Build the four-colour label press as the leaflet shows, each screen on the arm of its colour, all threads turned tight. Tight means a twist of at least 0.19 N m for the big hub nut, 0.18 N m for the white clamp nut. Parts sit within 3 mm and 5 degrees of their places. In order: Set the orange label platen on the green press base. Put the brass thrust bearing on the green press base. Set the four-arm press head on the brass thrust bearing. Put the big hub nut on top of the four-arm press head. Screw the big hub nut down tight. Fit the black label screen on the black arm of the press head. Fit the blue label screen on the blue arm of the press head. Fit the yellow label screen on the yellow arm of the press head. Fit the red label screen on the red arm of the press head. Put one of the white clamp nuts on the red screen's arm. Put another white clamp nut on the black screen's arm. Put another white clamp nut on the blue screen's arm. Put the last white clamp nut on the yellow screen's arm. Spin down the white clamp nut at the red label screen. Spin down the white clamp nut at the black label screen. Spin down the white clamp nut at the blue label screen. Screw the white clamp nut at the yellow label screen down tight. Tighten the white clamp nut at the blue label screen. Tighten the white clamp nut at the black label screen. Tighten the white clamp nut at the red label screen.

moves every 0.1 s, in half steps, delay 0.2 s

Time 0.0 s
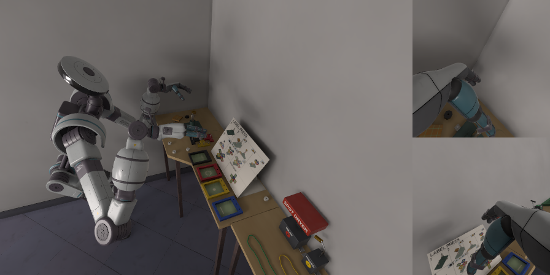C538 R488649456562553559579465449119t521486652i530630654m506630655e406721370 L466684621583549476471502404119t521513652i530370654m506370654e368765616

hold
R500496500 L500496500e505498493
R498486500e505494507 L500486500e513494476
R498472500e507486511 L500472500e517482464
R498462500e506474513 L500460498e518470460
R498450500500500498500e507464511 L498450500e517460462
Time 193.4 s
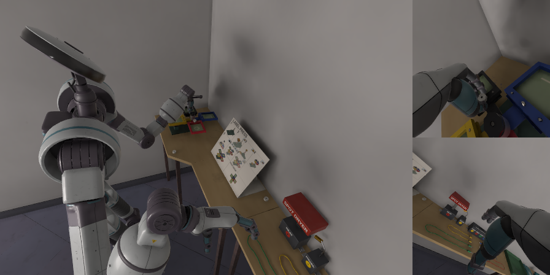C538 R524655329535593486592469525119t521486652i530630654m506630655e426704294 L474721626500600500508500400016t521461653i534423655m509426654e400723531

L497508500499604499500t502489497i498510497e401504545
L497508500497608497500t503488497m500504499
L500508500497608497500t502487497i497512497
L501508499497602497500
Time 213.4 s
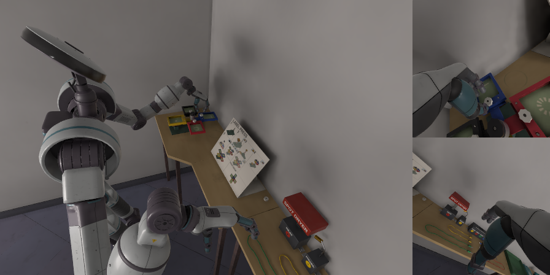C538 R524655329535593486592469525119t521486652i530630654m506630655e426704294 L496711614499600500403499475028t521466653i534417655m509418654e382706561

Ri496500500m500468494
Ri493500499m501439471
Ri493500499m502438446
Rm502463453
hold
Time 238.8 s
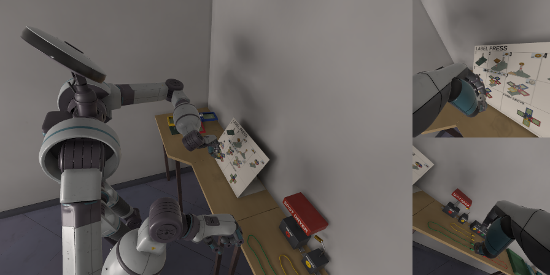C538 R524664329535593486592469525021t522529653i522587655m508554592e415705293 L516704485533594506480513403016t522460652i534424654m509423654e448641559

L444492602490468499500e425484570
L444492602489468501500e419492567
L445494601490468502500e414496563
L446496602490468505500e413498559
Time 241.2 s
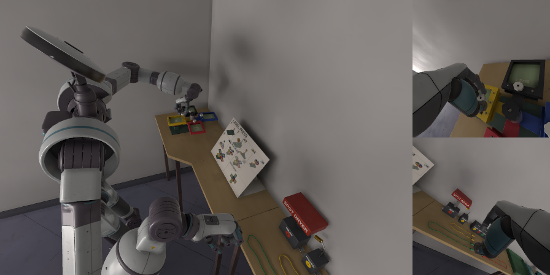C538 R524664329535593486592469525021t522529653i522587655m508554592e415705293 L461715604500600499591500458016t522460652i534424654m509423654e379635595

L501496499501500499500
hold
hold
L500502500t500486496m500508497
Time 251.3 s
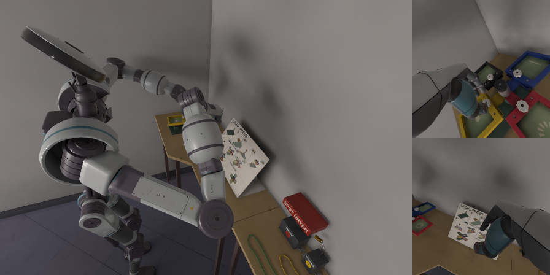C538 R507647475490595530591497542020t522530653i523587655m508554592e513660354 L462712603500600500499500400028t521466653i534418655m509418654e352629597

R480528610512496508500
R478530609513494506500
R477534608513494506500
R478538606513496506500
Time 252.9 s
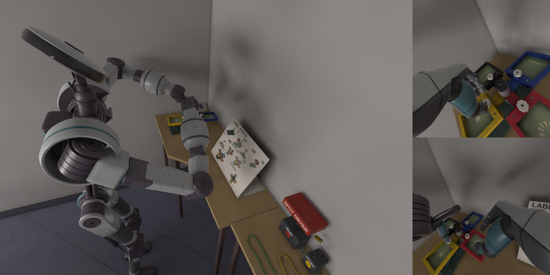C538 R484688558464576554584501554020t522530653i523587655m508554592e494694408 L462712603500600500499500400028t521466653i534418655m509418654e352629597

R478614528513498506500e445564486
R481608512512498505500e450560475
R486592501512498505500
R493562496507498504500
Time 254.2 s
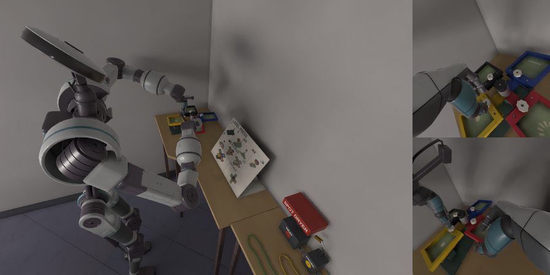C538 R478720565458567561582500557020t522530653i523587655m508554592e480710404 L462712603500600500499500400028t521466653i534418655m509418654e352628596

R504538504
R501530501503502500500e491508495
R499526499e494506495
R499516499500500500500e496504496
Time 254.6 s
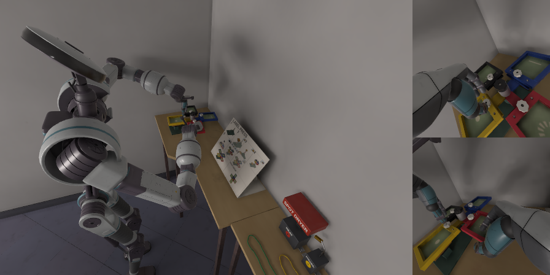C538 R478727566458567561582500557020t522530653i523587655m508554592e477712403 L462712603500600500499500400028t521466653i534418655m509418654e352628597

R500508500e497502500
Re500502500
hold
hold
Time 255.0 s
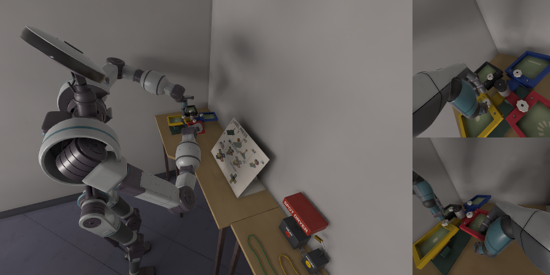C538 R478729566458567561582500557020t522530653i523586655m508554592e477713403 L462712603500600500499500400028t521466653i534418655m509418654e352628596

Ri499500500
hold
hold
hold
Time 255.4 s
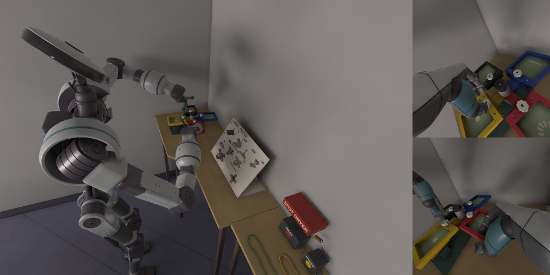C538 R478729566458567561582500557020t522530653i523587655m508554592e477713403 L462712603500600500499500400028t521466653i534418655m509418654e352629597

R500502500
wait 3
Ri499499499
hold
hold
Ri499500500
hold
Rt500502500
Rt500505500i500497501
hold
Rt500504500i501496500
Rt500504500i501493500
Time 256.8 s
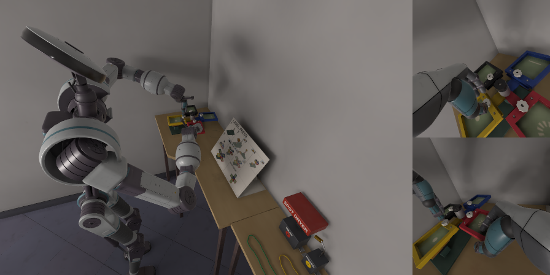C538 R478729566458567561582500557016t522533653i523585655m508554593e477713403 L462712603500600500499500400028t521466653i534418655m509418654e352629597

hold
Rt499504500i500494500
Rt499504500i500494500
Rt500504500i501494500
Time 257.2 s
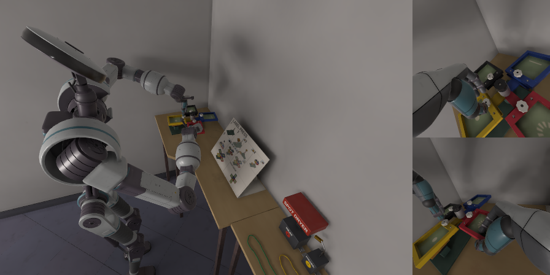C538 R478729566458567561582500557009t522537653i524578655m508554593e477713403 L462712603500600500499500400028t521466653i534418655m509418654e352629597

Rt500499500i501494500
Ri500495500
Rt501511497i501489496m500500499
Rt502524493i503480492m501499496
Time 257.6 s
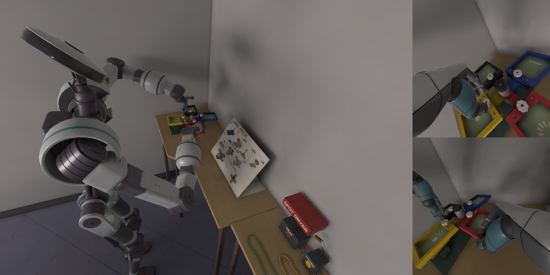C538 R478729566458567561582500557005t521539653i524572656m508554593e477713403 L462712603500600500499500400028t521466653i534418655m509418654e352629597

Rt503531489i505474488
Rt502526491i504477490m500500496
Rt503528489i505474488m500500496
Rt503529488i506472487m500500496
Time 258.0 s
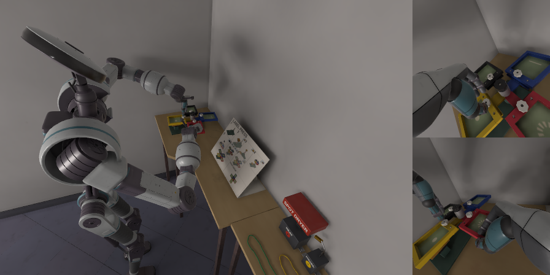C538 R478729566458567561582500557000t522542653i524570655m509553589e477713403 L462712603500600500499500400028t521466653i534418655m509418654e352629597

Rm500500496
Rt502528489i505472487m500500496
R500502500500498500500m500500496
R509498502500492500500
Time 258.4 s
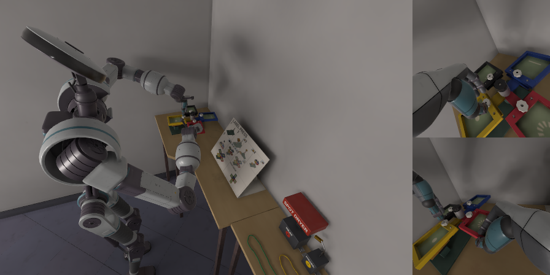C538 R478729566458567562583500556000t522542653i524570655m509554583e477713403 L462712603500600500499500400028t521466653i534418655m509418654e352629597

R519496503500486500500m500501498
R524494503500482500500
R523498504500482500500m500502498
R516496503
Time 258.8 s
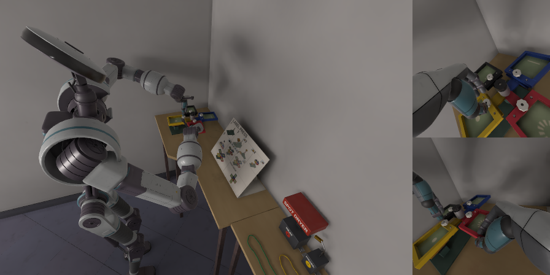C538 R481729566455567559579500561000t523542653i526570655m509554580e482708403 L462712603500600500499500400028t521466653i534418655m509418654e352629597

R506498502
hold
R499498501
hold
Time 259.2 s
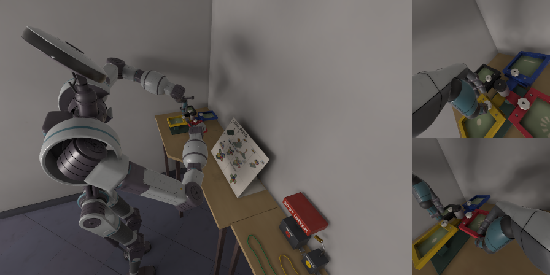C538 R483728566452567556576500565001t523542653i526570655m509556578e485705403 L462712603500600500499500400028t521466653i534418655m509418654e352629597

R499498501501498501500
hold
hold
Li500499500
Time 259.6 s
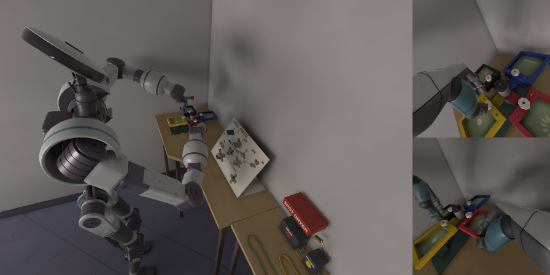C538 R483728566451567556576501565001t523542653i526570655m509556578e485705403 L462712603500600500499500400028t521466653i534418655m509418654e352629597

Lt518493500i501484501m500493502
R499500501 Lt548472491i503452496m500465506
Lt561450472i503431483m499426495
Lt543434454i502429467m498414477
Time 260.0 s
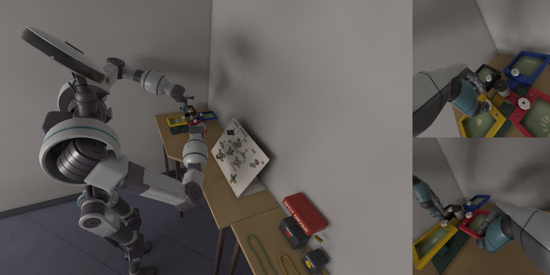C538 R483728566451567556576501565001t523542653i526570655m509556578e485705403 L462712603500600500499500400041t557450650i536383654m509393660e352629597

Lt503432446i500458474m497433466
Lt486455464m498467475
Lt490482485i500493493m499493493
Lt497501502i496508508m499508508
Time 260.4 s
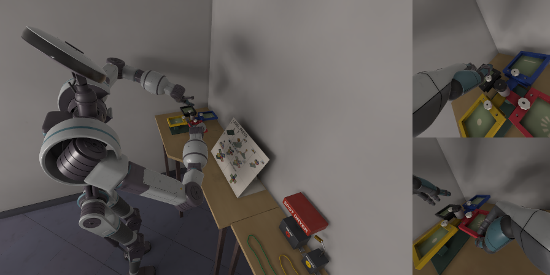C538 R483728566451567556576501565001t523542653i526570655m509556578e485705403 L462712603500600500499500400037t581378595i537328626m507313629e352629597

Lt498518513i489545530m498558528
Lt486534517i489586534m500611506
Lt472548509i495596517m503613458
Lt460552494i499563501m503566440
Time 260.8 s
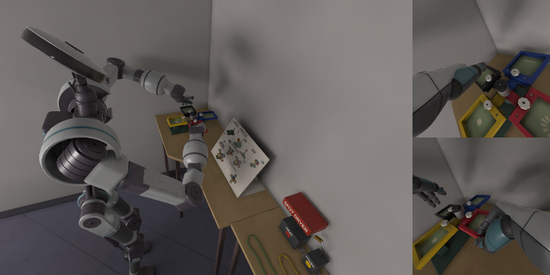C538 R483728566451567556576501565001t523542653i526570655m509556578e485705403 L462712603500600500499500400000t571392607i526372654m505380656e352629597

Lm502519459
Lt483517494
Lt490504493i500503499m500500495
L500498500500502500500t497500497m500500498
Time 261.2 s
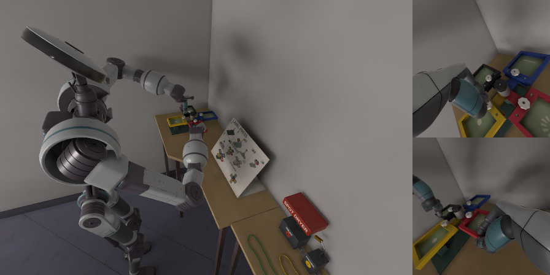C538 R483728566451567556576501565001t523542653i526570655m509556578e485705403 L462712603500600500499500400000t534445605i525436655m508446595e352629597

L505480494505508497500t498501498
L516462485508514494500t498500498
L536456468514520491500
L558466453516524488500
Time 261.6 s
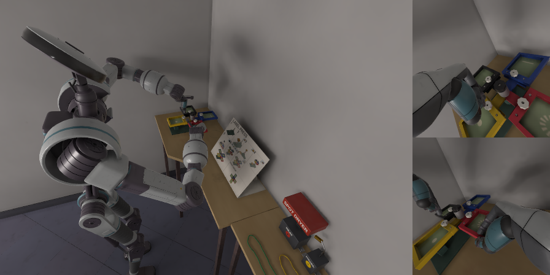C538 R483728566451567556576501565001t523542653i526570655m509556578e485705403 L464709602502600503494503400000t530447602i526440654m508446593e351628596

L573488442519526488500
L574510440521528489500t500499499e561512501
L568538445521528489500e561518498
L557554454521526489500e554526497
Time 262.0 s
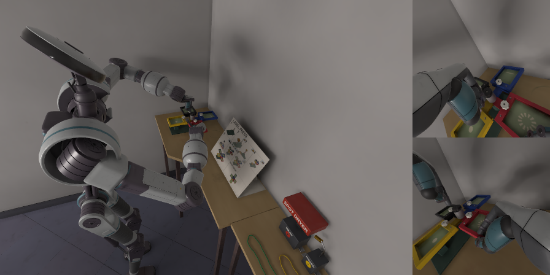C538 R483728566451567556576501565001t523542653i526570655m509556578e485705403 L478705592511598515477517404000t530446601i526440654m508446593e360630597

L534562468518522492500e535528497
L515558484514518494500e518524498
R499498501501498499500 L504534496508510494500
hold
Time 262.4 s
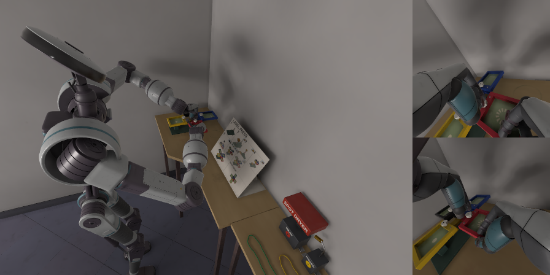C538 R484728566451567556576500565001t523542653i526570655m509556578e485705403 L487716586520595525464531412000t530446600i526440654m508446593e368635596

L499502501
L499500501500500500500
hold
hold
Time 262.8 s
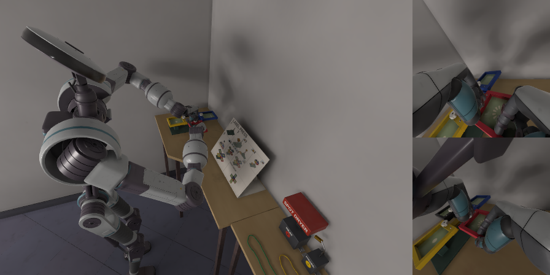C538 R483728566451567556576500565001t523542653i526570655m509556578e485705403 L487718586521594526463533413000t530446600i526440654m508446593e368635596

L500500500
hold
L500502500
L499510501
L497518500
L497524500
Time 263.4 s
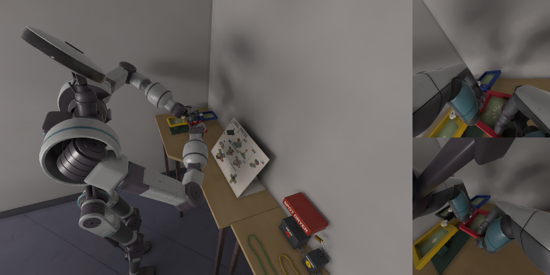C538 R483728566451567556576500565001t523542653i526570655m509556578e485705403 L487718586521594526463533413000t530446600i526440654m508446593e368636596

L494522500
L478514510
L463504521
L458500535
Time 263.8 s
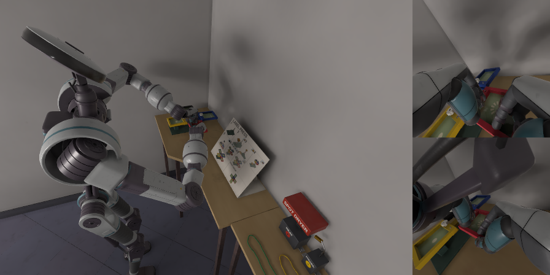C538 R484728566451567556576500565001t523542653i526570655m509556578e485705403 L485722586521594526462533413000t530446600i526442653m508446593e368637596

L470502543i499496501
L492502549i499495502
L515500546t500498499i499495502
L533500529i499495501e521496500
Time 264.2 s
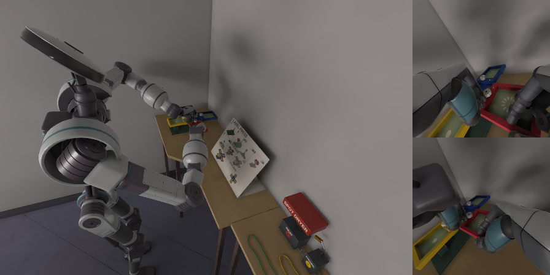C538 R483728566452567556576500565001t523542653i526571655m509556578e485705403 L479723593521594526463533413000t530447600i526442653m508446593e359636596

L542500510i500498500
L539500489i500501500
L528500474i500499500
L511500464i500501500
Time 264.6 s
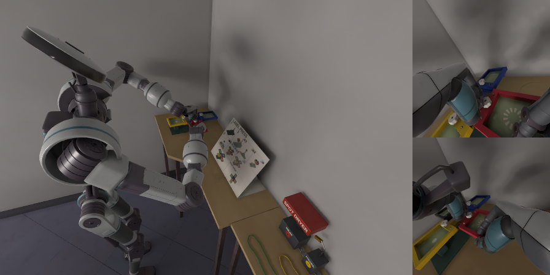C538 R484728566451567556576500565001t523542653i526571655m509556578e485705403 L486723596521594526463532413000t530446600i526439654m508446593e365636596

L495500461
L477500466i501507498
L463500478i501508498
L452502500i501510497
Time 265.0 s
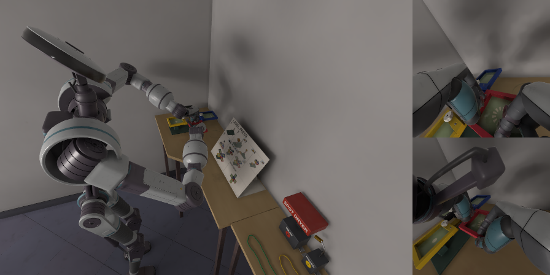C538 R483728566451567556576500565001t524541653i526570655m509556578e485705403 L488723589522594526462533413000t530445600i525432656m508446593e368637596

L446502524i500505498e455486503
L460504545i499499500
L487502550i500499500
L514500545
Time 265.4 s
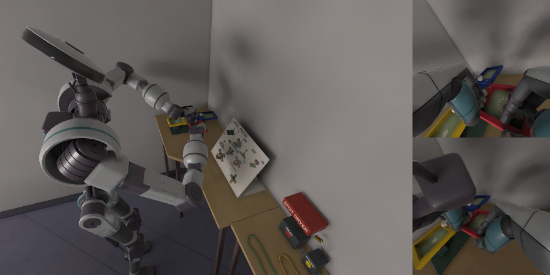C538 R483728566451567556576500565001t524542653i526570655m509556578e485705403 L479723590521594526462533413000t529447600i527445652m508446593e361636596

L532500531i500499500
L540500512i499499500
L541498493i499498501
L532498473500500500500i499498501
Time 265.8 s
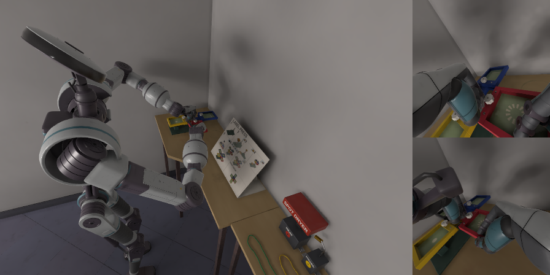C538 R484728566451567556576500565001t523542653i526570655m509556578e485705403 L484723597521594526463532413000t529447600i526442653m508446593e362636596

L518500462e534502498
L496500459
L478500464i500503499
L460502478i500504499
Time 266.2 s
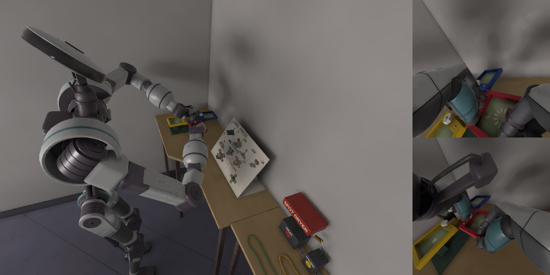C538 R484728566451567556576500565001t524542653i526570655m509556578e485705403 L488723591521594526463532413000t530445600i525435655m508446593e369637596

L449502497i500505499
L448500523i500506498
L455502545i500501500
L485502550i499497501
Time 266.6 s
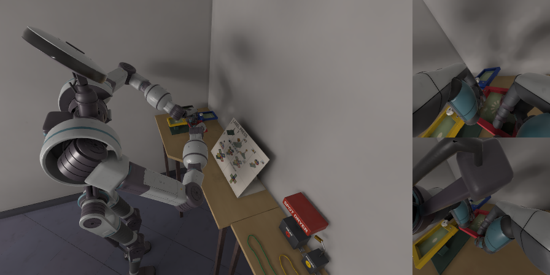C538 R484728566451567557576500565001t524542653i526570655m509556578e485705403 L482723588521594526462532413000t530446600i527445652m508446593e363636596

L511502548i499495502
L532502531i499498501
L540502512e535498499
L536500492
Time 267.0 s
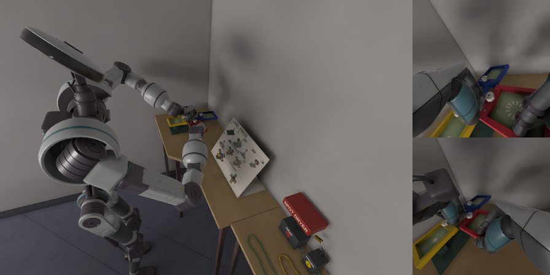C538 R484728566451567556576500565001t524542653i526570655m509556578e485705403 L483723597521594526463532413000t530446600i526440654m508446593e361636596

L531498477
L513500464
L498500458
L478500464
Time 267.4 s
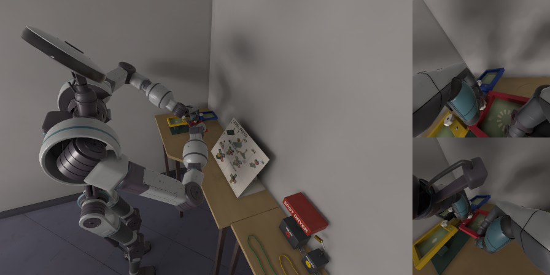C538 R483728566451567556576500565001t524541653i526570655m509556578e485705403 L488723593521594526463532413000t530446600i526439654m508446593e368636596

L462502477
L445502496i500504499
L436502515
L455502535
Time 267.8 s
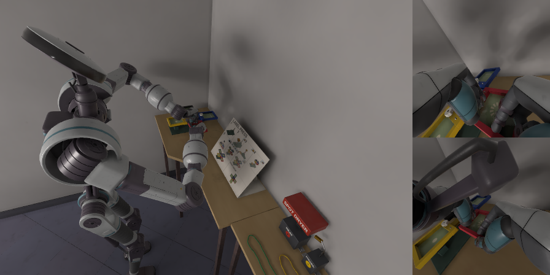C538 R484728566451567557576500565001t524542653i526570655m509556578e485705403 L484723586521594526462533413000t530446600i526444652m508446593e366637596

L490502545
L511502548i500499500e493490502
L517502544e499490501
L526500525i500501500
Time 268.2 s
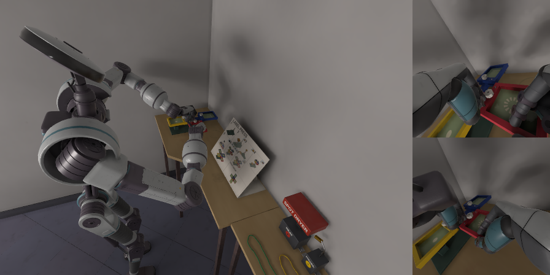C538 R483728566452567556576500565001t524541653i526570655m509556578e485705403 L479723594521594526463532413000t530446600i526442653m508446593e359635596

L536498502i500499501
L543500488
L543498485
L524500476
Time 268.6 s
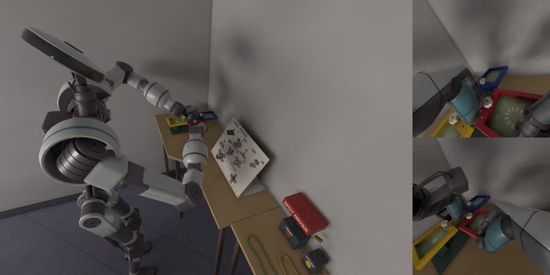C538 R483728566452567556576500565001t524542653i526570655m509556578e485705403 L486723597521594526463532413000t530446600i526440654m508446593e365636596

L502500462
L487500454
L483498458e508500500
L473502476e490494502
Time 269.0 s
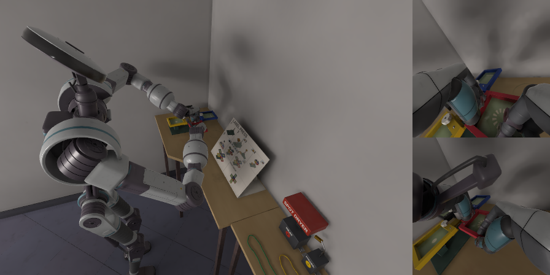C538 R483728566451567556576500565001t524541653i526570655m509556578e485705403 L489723590521594526463532413000t530446600i526439654m508446593e369638596

L464502498
L469500507
hold
Li499497501
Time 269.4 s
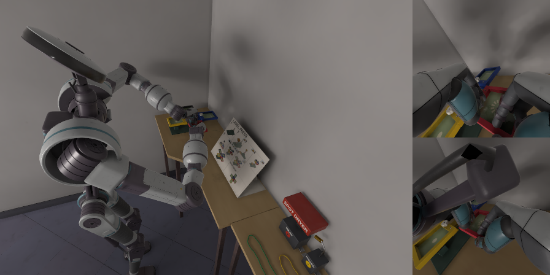C538 R484728566451567557576500565001t524542653i526570655m509556578e485705403 L484723586521594526462532413000t530446600i527443653m508446593e366637596

Li498496501
hold
L498500509i498495502
L481500512
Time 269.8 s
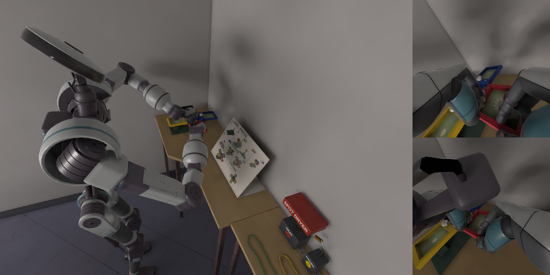C538 R484728566451567556576500565001t524542653i526570655m509556578e485705403 L483723587521594526462532413000t529447600i526443653m508446593e366637596

L467500519i498494502
L475500531i499496501
L495500544i499496501
L510502549i499497501
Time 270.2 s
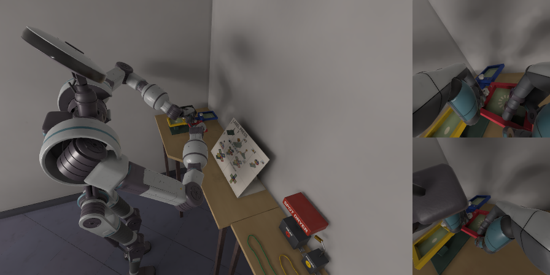C538 R483728566451567556576500565001t524542653i526570655m509556578e485705403 L478723590521594526463532413000t530446600i526440654m508446593e360636596

L515502546i498494502
L525500523i500501500
L537500501i501504499e538500499
L546500487
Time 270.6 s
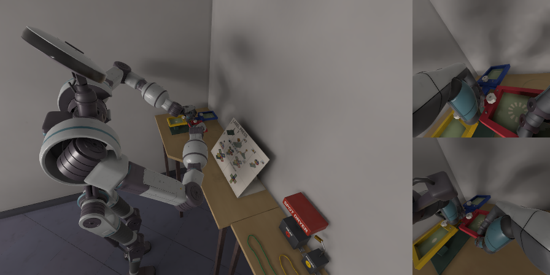C538 R484728566451567556576500565001t524542653i526570655m509556578e485705403 L481723598521594526463532413000t530445600i525437655m508446593e360636596

L545500486
L524502476
L501500463
L487498454
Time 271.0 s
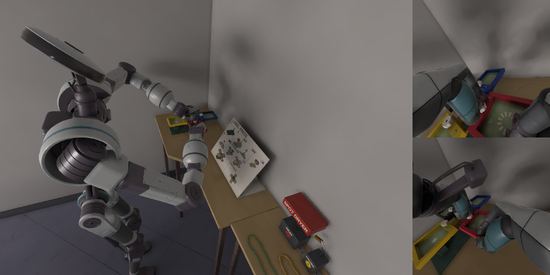C538 R484728566451567556576500565001t524542653i526570655m509556578e485705403 L489724594521594526463532413000t530445600i526439654m508446593e369636596

L485498457
L473502476i500503499
L460502499i500503499
L451502513
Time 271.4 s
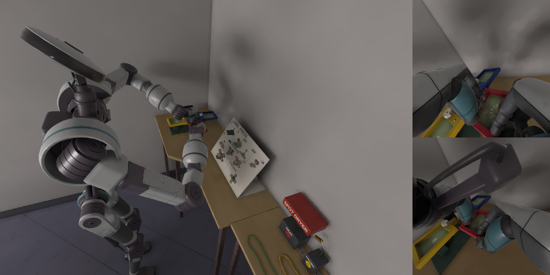C538 R483728566451567556576500565001t524541653i526570655m509556578e485705403 L487723586521594526463533413000t530445600i526439654m508446593e369638596

L445502523i499500500
L467500535i499497501e466486502
L494500546
L513500546
